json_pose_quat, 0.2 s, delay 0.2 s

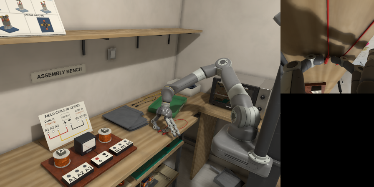R 534 70 4, -9 34 -94, -100 -4 8, 18, tips 0 -21 155, 30 125 157, 0 20 160, -30 125 157. Base. Camera -103 1121 743, 58 -73 -36, -77 -64 5
{"arm": {"position": [0.534, 0.070, 0.004], "rotation": [0.089, -0.703, 0.689, 0.152], "gripper": 0.018, "thumb": [0.000, -0.021, 0.155], "index": [0.030, 0.125, 0.157], "middle": [0.000, 0.020, 0.160], "ring": [-0.030, 0.125, 0.157]}, "base": [0.000, 0.000, 0.000]}

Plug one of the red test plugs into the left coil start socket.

{"arm": {"position": [0.532, 0.069, -0.001], "rotation": [0.085, -0.701, 0.690, 0.157], "gripper": 0.011, "thumb": [0.000, -0.019, 0.158], "middle": [0.000, 0.016, 0.160]}}
